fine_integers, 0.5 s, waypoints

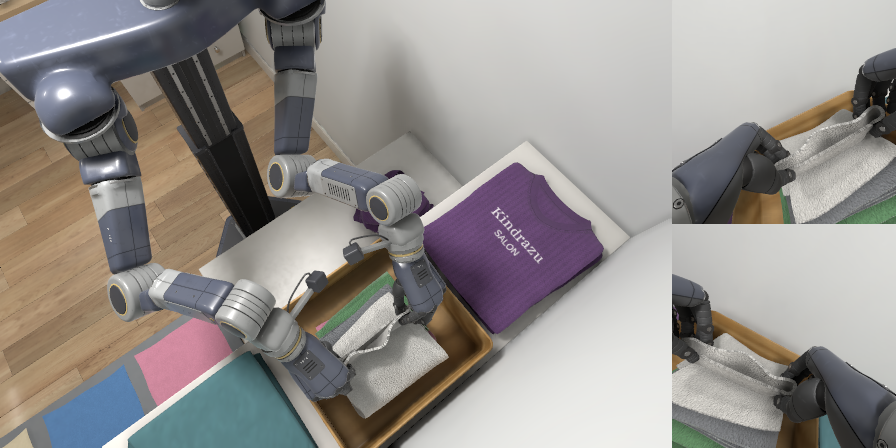R 655 -94 516, 14 26 -95, 99 4 16, 3, tips 14 36 124, 20 54 125, 4 53 124, -13 48 122, -28 50 109. L 650 51 515, 15 -25 -95, -99 -2 -15, 1, tips 16 -37 125, 23 -52 126, 4 -53 126, -13 -47 122, -28 -49 109. Base. Camera 677 -123 1286, -30 22 -93, 59 80 0
65526,-9448,51579,-20821,-22030,-4492,288,1358,3551,12440,2028,5420,12548,359,5258,12416,-1253,4790,12201,-2777,5037,10921,65031,5129,51490,21491,-21459,4489,93,1558,-3673,12547,2274,-5245,12619,353,-5288,12609,-1277,-4704,12203,-2800,-4896,10945,0,0,0

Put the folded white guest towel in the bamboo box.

65316,-9445,51111,-20842,-22116,-4695,0,1743,5873,11533,1994,4158,12041,399,4911,12273,-1253,4782,12201,-2774,5032,10921,64791,5105,51044,21522,-21522,4684,0,1750,-6315,11486,1980,-3881,12013,434,-4472,12218,-1275,-4691,12197,-2797,-4892,10945,1,-5,0
